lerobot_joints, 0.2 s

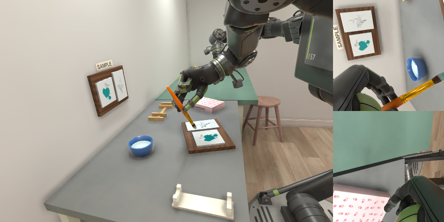R joints 69 91 -71 113 -64 80 -11, 362 -342 119, 50 64 -59, -71 -8 -70, 8, tips 15 30 125, 16 63 125, 7 44 75, -10 40 66, -22 39 59. L joints 108 13 -116 119 42 -98 60, 481 84 153, 43 69 -57, -85 53 -1, 8, tips 15 -35 124, 23 -57 125, 6 -58 125, -10 -43 56, -22 -42 51. Torso joints 282. Base. Camera 433 568 341, 18 -91 -38, -98 -15 -11
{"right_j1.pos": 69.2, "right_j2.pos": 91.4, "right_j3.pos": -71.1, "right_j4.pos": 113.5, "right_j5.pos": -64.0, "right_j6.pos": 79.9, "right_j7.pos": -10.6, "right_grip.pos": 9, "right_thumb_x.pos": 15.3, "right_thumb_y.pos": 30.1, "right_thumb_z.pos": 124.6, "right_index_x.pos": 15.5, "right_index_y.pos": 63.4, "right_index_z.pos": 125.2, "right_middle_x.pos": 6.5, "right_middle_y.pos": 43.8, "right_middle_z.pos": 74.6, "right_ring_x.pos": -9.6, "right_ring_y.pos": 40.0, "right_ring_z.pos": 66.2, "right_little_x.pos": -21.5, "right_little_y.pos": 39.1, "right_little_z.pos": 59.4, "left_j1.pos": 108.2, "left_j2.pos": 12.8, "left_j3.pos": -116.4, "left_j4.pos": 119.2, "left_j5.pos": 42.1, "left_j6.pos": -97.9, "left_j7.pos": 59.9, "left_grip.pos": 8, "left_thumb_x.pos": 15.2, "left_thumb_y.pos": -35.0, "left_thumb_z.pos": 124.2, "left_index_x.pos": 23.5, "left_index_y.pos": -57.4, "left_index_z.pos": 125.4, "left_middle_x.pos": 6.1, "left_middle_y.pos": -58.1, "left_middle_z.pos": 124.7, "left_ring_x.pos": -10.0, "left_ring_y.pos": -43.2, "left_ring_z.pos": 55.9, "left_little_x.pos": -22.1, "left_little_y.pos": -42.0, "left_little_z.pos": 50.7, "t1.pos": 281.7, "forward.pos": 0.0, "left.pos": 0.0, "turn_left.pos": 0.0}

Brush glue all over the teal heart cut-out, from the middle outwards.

{"right_j1.pos": 69.3, "right_j2.pos": 91.4, "right_j3.pos": -71.1, "right_j4.pos": 113.5, "right_j5.pos": -64.0, "right_j6.pos": 79.9, "right_j7.pos": -10.5, "right_grip.pos": 9, "right_thumb_x.pos": 15.2, "right_thumb_y.pos": 30.5, "right_thumb_z.pos": 124.3, "right_index_x.pos": 15.4, "right_index_y.pos": 63.8, "right_index_z.pos": 125.2, "right_middle_x.pos": 6.5, "right_middle_y.pos": 43.7, "right_middle_z.pos": 74.6, "right_ring_x.pos": -9.6, "right_ring_y.pos": 40.1, "right_ring_z.pos": 66.4, "right_little_x.pos": -21.4, "right_little_y.pos": 39.1, "right_little_z.pos": 59.5, "left_j1.pos": 106.3, "left_j2.pos": 9.8, "left_j3.pos": -116.2, "left_j4.pos": 122.9, "left_j5.pos": 43.1, "left_j6.pos": -103.4, "left_j7.pos": 64.9, "left_grip.pos": 0, "left_thumb_x.pos": 17.8, "left_thumb_y.pos": -52.2, "left_thumb_z.pos": 118.1, "left_index_x.pos": 21.7, "left_index_y.pos": -47.6, "left_index_z.pos": 121.6, "left_middle_x.pos": 6.0, "left_middle_y.pos": -50.5, "left_middle_z.pos": 120.8, "left_ring_x.pos": -10.2, "left_ring_y.pos": -43.0, "left_ring_z.pos": 55.8, "left_little_x.pos": -21.7, "left_little_y.pos": -42.1, "left_little_z.pos": 50.7, "t1.pos": 281.7, "forward.pos": 0.0, "left.pos": 0.0, "turn_left.pos": 0.0}
